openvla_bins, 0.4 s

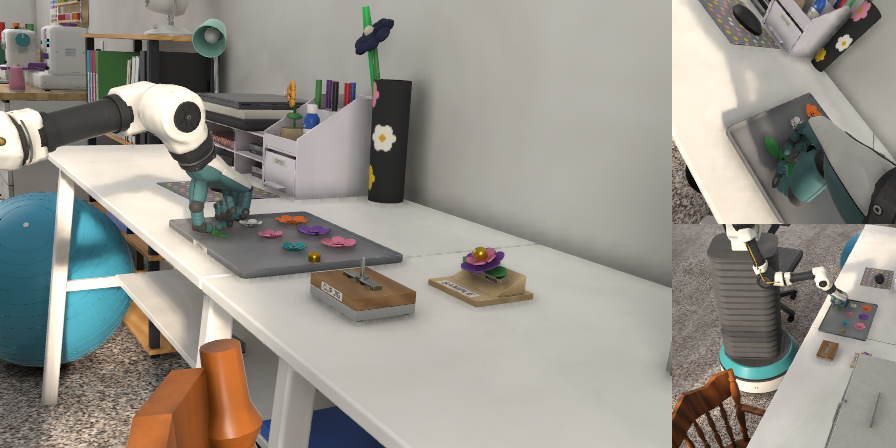R -189 17 1227, -5 98 21, 58 -15 80, 3, tips 18 33 106, 19 59 108, 6 44 71, -9 40 63, -21 39 57. Base. Camera 291, 5 -98 -22

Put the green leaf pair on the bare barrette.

142 110 105 128 128 128 0 128 131 127 128 125 127 128 128 125 127 128 125 128 128 126 128 128 128
